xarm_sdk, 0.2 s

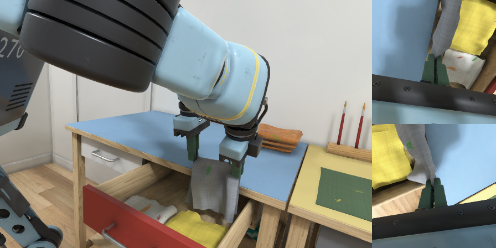R 612 -113 830, 24 34 -91, 64 65 41, 4. L 519 -20 831, 14 7 -99, -67 -73 -15, 3. Base. Camera 375 -587 1058, 19 95 -23, 98 -18 9
right.set_servo_cartesian([612.1, -113.0, 829.5, 155.7, -3.4, 137.2])
right.set_gripper_position(29)
left.set_servo_cartesian([519.4, -20.1, 831.4, -171.6, -3.0, -42.8])
left.set_gripper_position(21)
base.move(0.0, 0.0, 0.0)

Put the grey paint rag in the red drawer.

right.set_servo_cartesian([616.4, -108.0, 822.5, 155.1, -2.9, 137.1])
right.set_gripper_position(21)
left.set_servo_cartesian([522.9, -15.5, 824.4, -171.2, -3.2, -42.8])
left.set_gripper_position(0)
base.move(0.0, 0.1, 0.0)
